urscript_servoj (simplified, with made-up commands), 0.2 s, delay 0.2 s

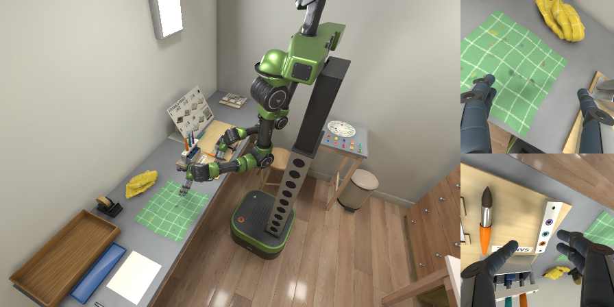R joints -61 4 92 -35 -92 -55, 370 168 891, 23 38 -89, -55 81 21, 61, tips 0 -39 145, 12 39 147, -12 38 147. L joints 56 -10 112 55 -94 66, 400 461 950, 47 16 -87, 54 -83 13, 126, tips 0 75 145, 12 -74 147, -12 -74 147. Torso joints 735. Base. Camera -166 1011 1906, 33 -64 -69, -87 -50 4
right: servoj([-1.0649, 0.0781, 1.6034, -0.6086, -1.6038, -0.9540])
right: rq_move(131)
right: set_thumb([0.000, -0.039, 0.145])
right: set_index([0.012, 0.039, 0.147])
right: set_middle([-0.012, 0.038, 0.147])
left: servoj([0.9804, -0.1743, 1.9548, 0.9558, -1.6391, 1.1498])
left: rq_move(0)
left: set_thumb([0.000, 0.075, 0.145])
left: set_index([0.012, -0.074, 0.147])
left: set_middle([-0.012, -0.074, 0.147])
set_torso([0.735])
set_base([0.000, 0.000, 0.0000])

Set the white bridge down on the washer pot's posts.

right: servoj([-1.1283, 0.1074, 1.5397, -0.5851, -1.6530, -0.7090])
right: rq_move(130)
right: set_thumb([0.000, -0.040, 0.145])
right: set_middle([-0.012, 0.039, 0.147])
